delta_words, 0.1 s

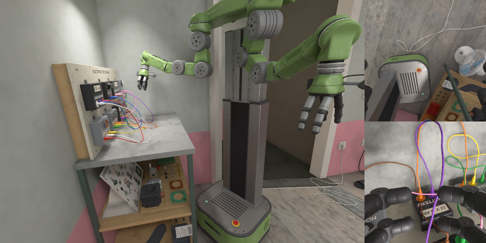R -311 95 1244, -19 91 -36, 13 -34 -93, 25, tips 18 -20 130, 18 20 130, -18 21 131, -18 -21 130. L 422 179 491, 0 100 0, -86 0 -51, 126, tips 18 74 147, 18 -74 147, -18 -74 147, -18 74 147. Base. Camera 1199, -2 28 96, 100 7 0

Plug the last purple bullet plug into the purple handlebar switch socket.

done
